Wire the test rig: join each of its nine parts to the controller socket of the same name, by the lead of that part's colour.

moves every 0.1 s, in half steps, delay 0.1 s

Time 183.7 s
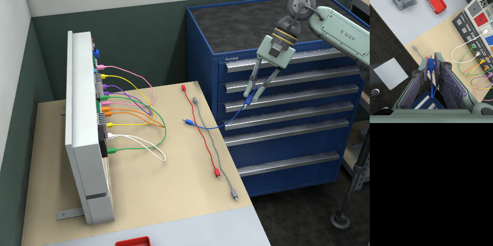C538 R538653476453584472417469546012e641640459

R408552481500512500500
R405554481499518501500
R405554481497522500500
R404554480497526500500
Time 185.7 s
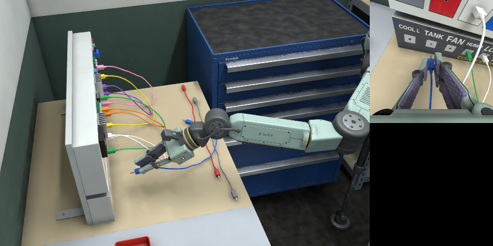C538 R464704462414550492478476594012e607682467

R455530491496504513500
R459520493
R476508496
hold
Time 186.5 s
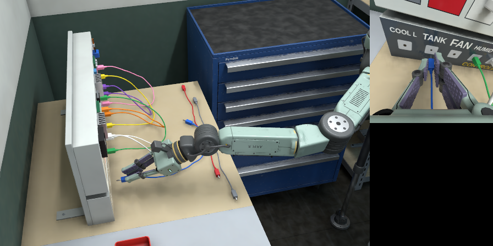C538 R455709460411545494481477595012e599685474

R473498496
R482500496500500500500
R490500499
hold
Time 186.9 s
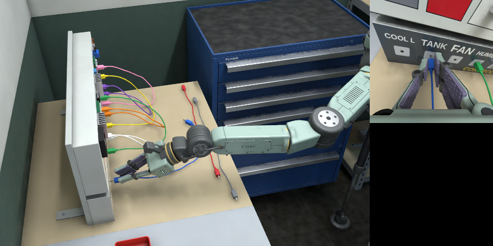C538 R450709459411545494482477595012e594684478

hold
R489500497
R479502496
R473502496500500503500
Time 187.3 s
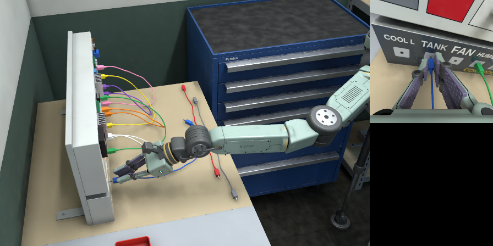C538 R449709459411545494482476595012e593684479

R472504497499498504500
R476506498
hold
hold
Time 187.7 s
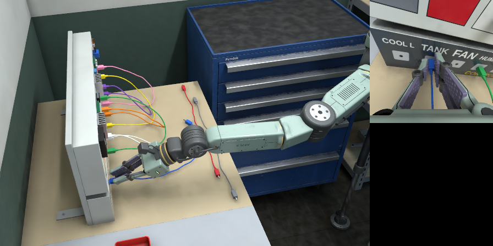C538 R447709458411545494481477595012e590683483

R492502500
R500502503500500503500
R501500501
R500500503
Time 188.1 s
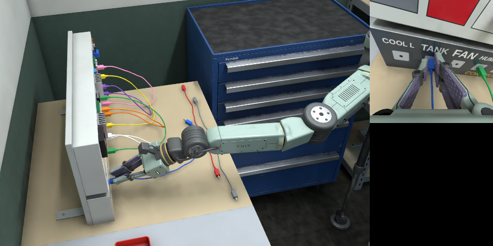C538 R447709458411545494481477595012e591683481

hold
hold
R500500503500502500511
hold
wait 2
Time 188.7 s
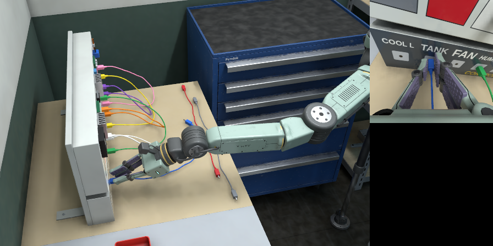C538 R447708459411545494482477596019e591683482

hold
hold
R513492499
R534476500
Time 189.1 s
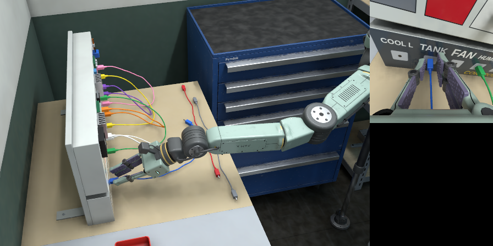C538 R448708459411545494482477596023e592684480

R555462502
R572456507
R582456514
R590458520501502499500
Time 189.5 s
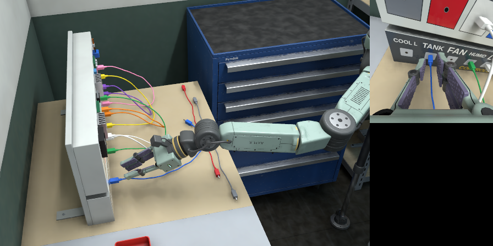C538 R458702459411544494482477596023e603682470

R593462532501508499500
R596470546503516500500
R586482561503526500500
R573496574504534499500
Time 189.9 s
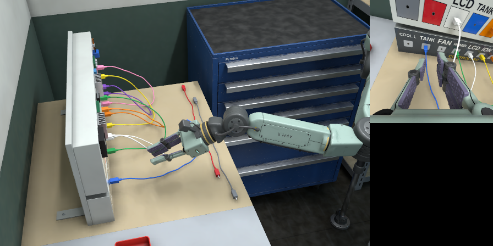C538 R478694466410544499487476596023e622682459

R558506584504540499500
R541516589504540499500
R525522593504540499500
R517528599504542499500
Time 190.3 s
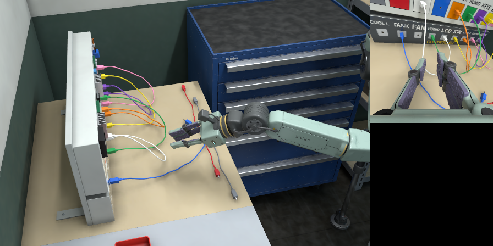C538 R491695485414544525515473595023e631688457

R511530599504542499500
R508532599503540497500
R508532599503538497500
R509532598504538499500
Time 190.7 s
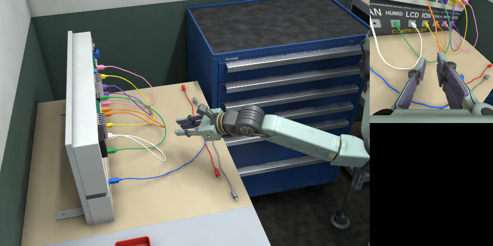C538 R494701503424545548538471588023e627694459

R512530592503536500500
R517526582501532499500
R517520571501528499500
R514516554501522499500
